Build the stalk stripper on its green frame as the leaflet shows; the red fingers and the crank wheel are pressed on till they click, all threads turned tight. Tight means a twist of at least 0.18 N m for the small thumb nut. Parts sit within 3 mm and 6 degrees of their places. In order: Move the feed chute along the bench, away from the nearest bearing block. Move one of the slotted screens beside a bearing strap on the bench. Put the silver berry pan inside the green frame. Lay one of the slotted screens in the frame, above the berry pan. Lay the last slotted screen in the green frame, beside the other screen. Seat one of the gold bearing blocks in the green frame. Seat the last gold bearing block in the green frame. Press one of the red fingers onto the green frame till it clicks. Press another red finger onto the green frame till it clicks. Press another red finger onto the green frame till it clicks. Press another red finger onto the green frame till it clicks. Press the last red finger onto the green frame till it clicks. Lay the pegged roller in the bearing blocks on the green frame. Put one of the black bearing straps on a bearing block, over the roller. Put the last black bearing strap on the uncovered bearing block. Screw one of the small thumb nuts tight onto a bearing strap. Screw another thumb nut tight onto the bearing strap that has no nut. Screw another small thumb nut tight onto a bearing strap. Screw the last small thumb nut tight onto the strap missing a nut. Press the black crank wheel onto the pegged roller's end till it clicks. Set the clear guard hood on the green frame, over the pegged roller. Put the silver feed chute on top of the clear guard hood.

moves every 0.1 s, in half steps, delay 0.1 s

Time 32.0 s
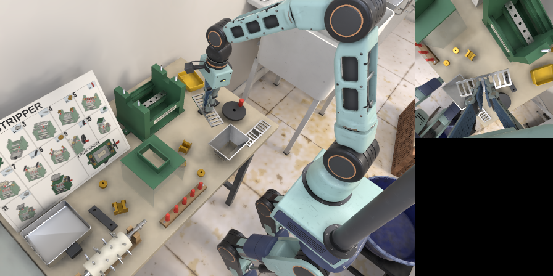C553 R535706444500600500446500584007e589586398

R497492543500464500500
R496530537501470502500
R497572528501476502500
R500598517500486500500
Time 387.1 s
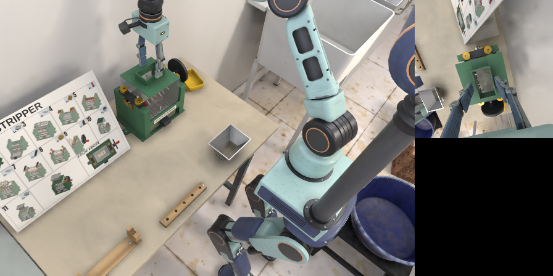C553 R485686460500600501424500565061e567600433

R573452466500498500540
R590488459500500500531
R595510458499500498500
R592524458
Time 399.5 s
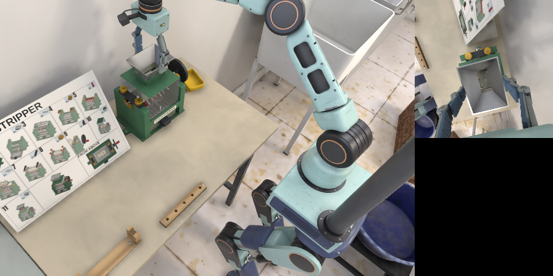C553 R484681460500600501424500565094e566609428

hold
hold
hold
R500492500
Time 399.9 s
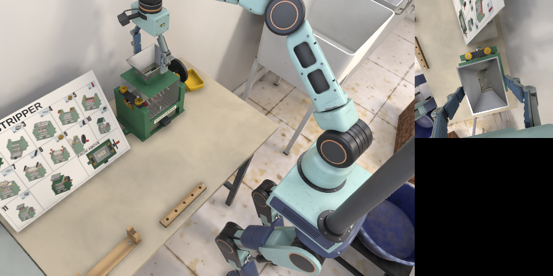C553 R484681460500600501424500565106e566609428

R500470500
R503444498
R512424492
R523416484
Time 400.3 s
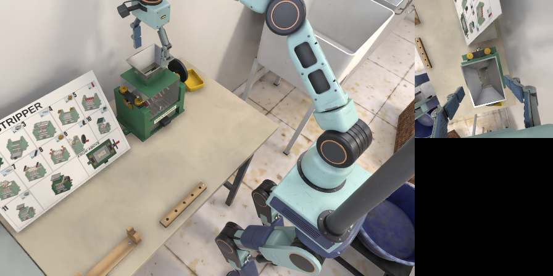C553 R485670459500600501424499565106e567607426

R541420475
R557434467
R572450459
R577470453
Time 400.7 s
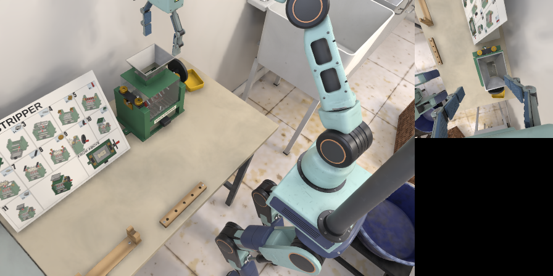C553 R495657453500600501424499565106e574599422

R577490453
R569510459
R544530473
R523540487
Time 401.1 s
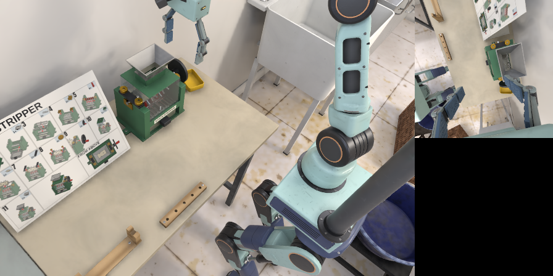C553 R511656444499600501424499565106e591586412

R508534497
R502522499
R500514500
R500510500
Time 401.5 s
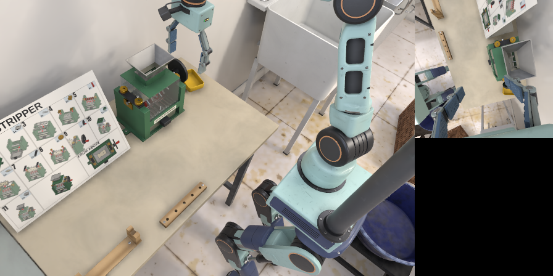C553 R512663443500600501424500565106e593584411

R500506500
R500504500
hold
hold
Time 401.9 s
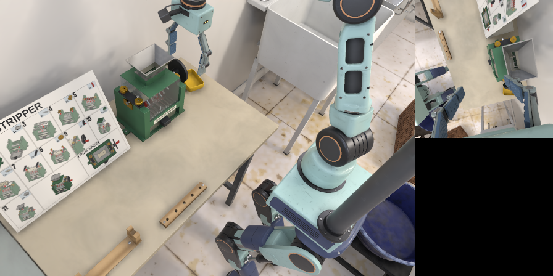C553 R512664443500600501424500565106e593584411

hold
hold
hold
hold
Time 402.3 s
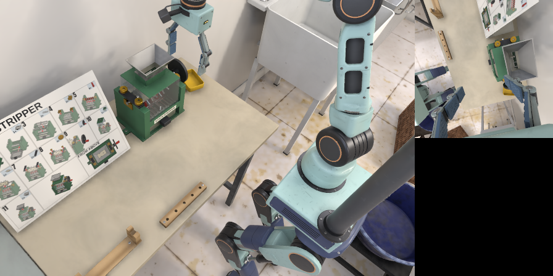C553 R512664443500600501424500565106e593584411

hold
hold
hold
hold
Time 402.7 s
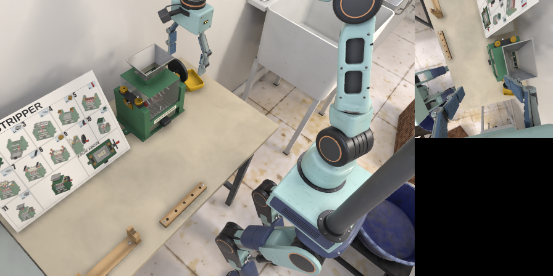C553 R512664443500600501424500565106e593584411

done
